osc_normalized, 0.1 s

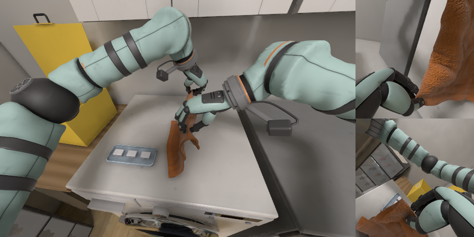R 445 10 259, 6 29 -95, 1 96 29, 2, tips 14 35 103, 18 49 105, 4 49 104. L 630 7 259, 48 25 -84, 1 96 29, 1, tips 14 -34 103, 17 -48 105, 3 -47 104. Base. Head 6 24. Camera 245 9 470, 74 10 -66, 10 -99 -3

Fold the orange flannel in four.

[0.000, -0.053, -0.041, -0.016, 0.004, 0.000, 0.99, 0.000, 0.000, 0.000, 0.000, 0.000, 0.000, 0.000, 0.000, 0.000, 0.000, -0.051, -0.042, -0.013, 0.012, 0.001, 1.00, 0.000, 0.000, 0.000, 0.000, 0.000, 0.000, 0.000, 0.000, 0.000, 0.000, 0.000, 0.000, 0.000, 0.000]
